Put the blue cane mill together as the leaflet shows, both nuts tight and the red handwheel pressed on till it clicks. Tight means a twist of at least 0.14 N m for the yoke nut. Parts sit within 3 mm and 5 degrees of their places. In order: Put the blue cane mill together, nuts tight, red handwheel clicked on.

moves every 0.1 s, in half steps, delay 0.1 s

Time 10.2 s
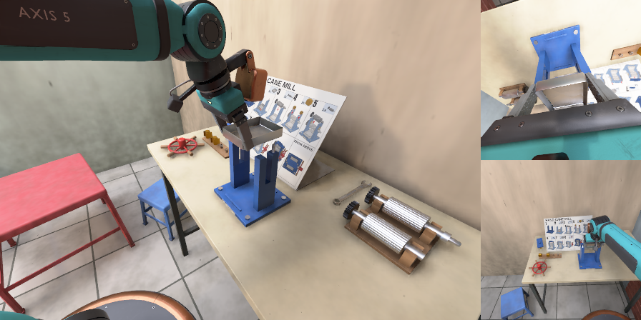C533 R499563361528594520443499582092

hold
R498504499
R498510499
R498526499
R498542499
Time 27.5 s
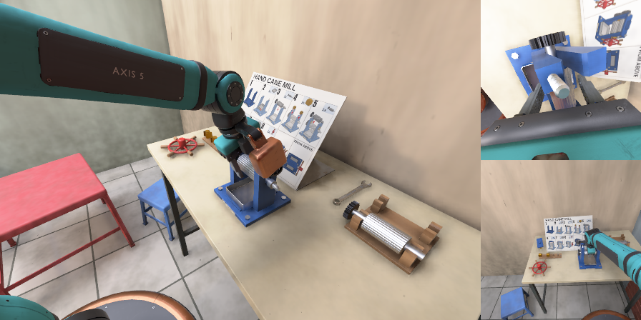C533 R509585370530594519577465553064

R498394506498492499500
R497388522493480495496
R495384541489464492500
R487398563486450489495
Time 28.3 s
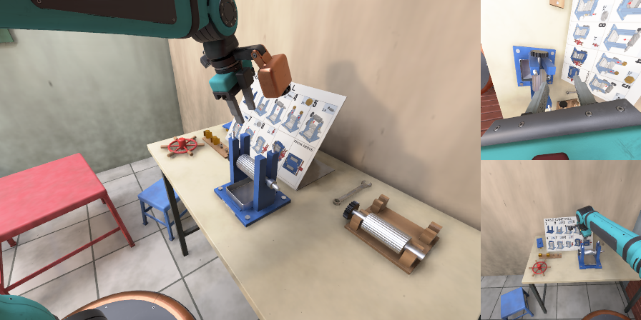C533 R503557390530593519540469586048

R436544618483442488500
R436556615483442489500
R438568611485444489500
R440580605484446490500
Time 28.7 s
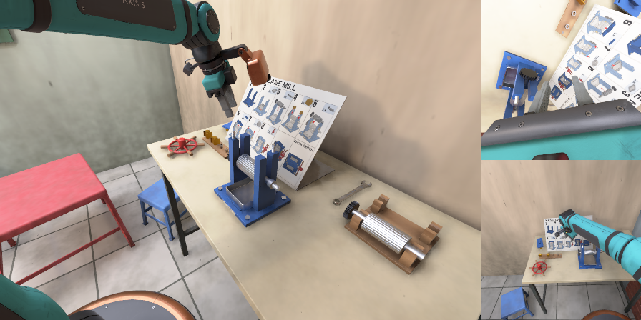C533 R491566411530593519504478598042

R442590599486446491500
R444596594486448489497
R446600592487448490500
R447598591486448489500
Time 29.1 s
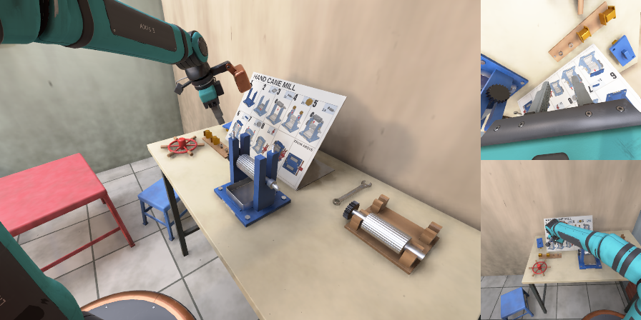C533 R481582429530593520471489595039

R448596587486450490500
R455582575488458491500
R467562553492468494500
R479536532495480497500
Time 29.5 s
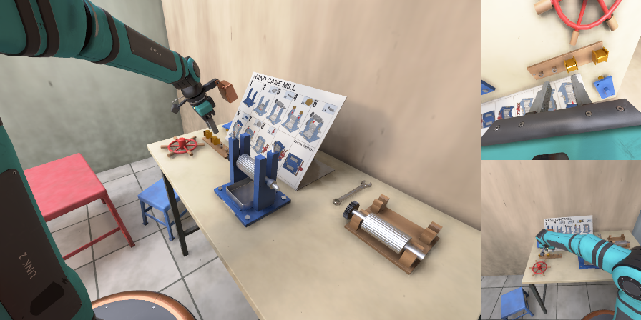C533 R474597442531593520448498585039

R491516513
hold
hold
hold
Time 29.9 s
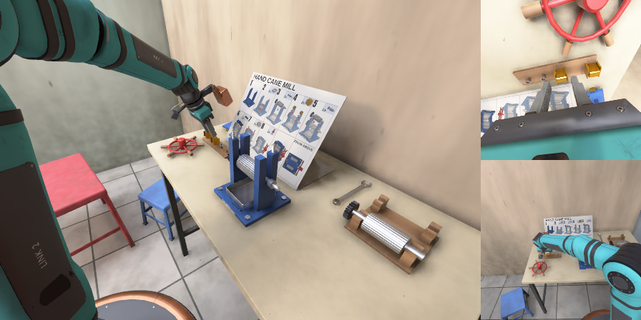C533 R472600445530593521443500582039

hold
hold
R502496497
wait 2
R501498496
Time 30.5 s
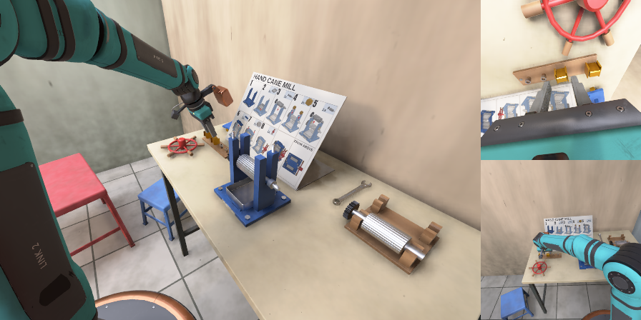C533 R472600445530593521443500582039

hold
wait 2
E500509
E500533
E500566
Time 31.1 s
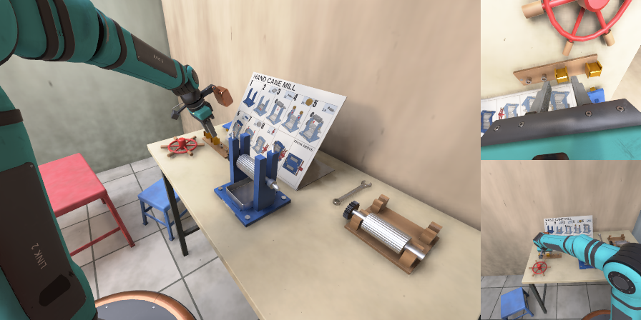C533 R472600445530593521443500582039

E500595
E500608
E500599
E500571
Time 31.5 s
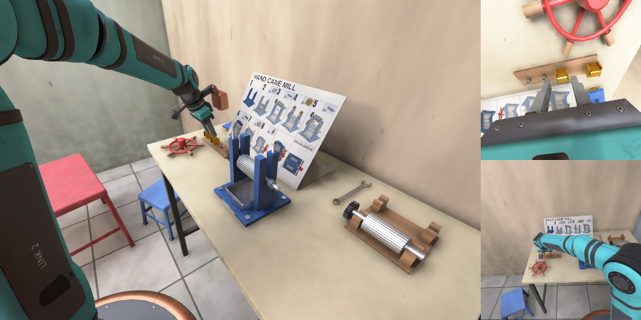C533 R472600445530593521443500582039

hold
hold
hold
hold
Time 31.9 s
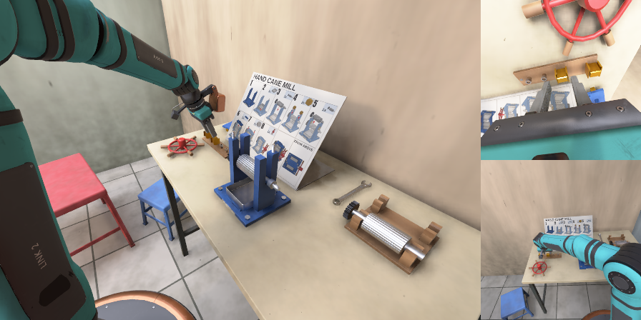C533 R472600445530593521443500582039

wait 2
R500510503
R501524506
R506536509
R510536507
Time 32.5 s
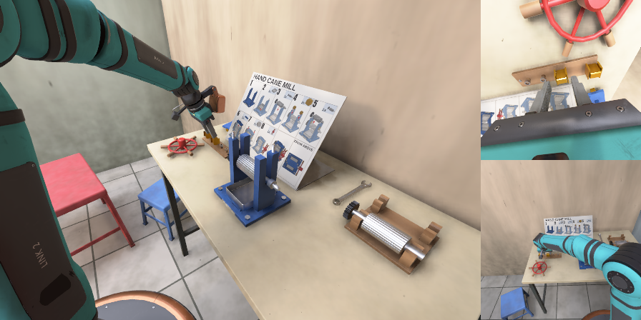C533 R473604446530593521443500582039

R509528504
R507518500
hold
hold
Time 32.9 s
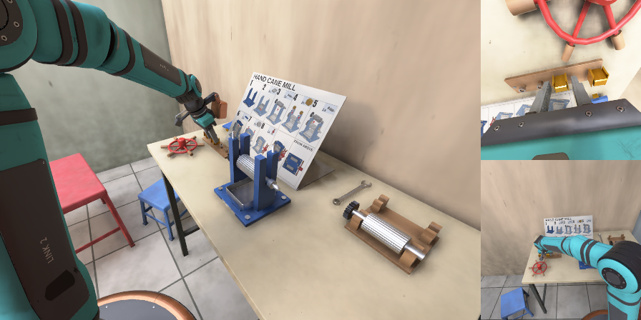C533 R474608447530593521443500582039

R501496498502500501500
R501496498502500501461
hold
hold
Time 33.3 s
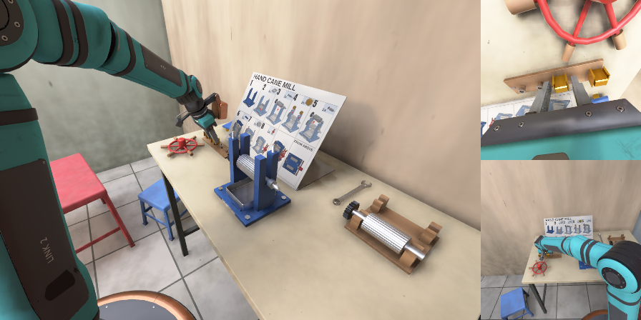C533 R474608447530593521443500582027

hold
R500490497
R500476497
R500462497
R501454498
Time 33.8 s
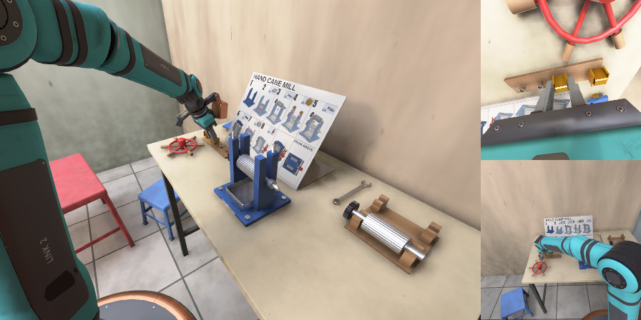C533 R474606447530593521443500582027

R501462498
hold
hold
R500496497
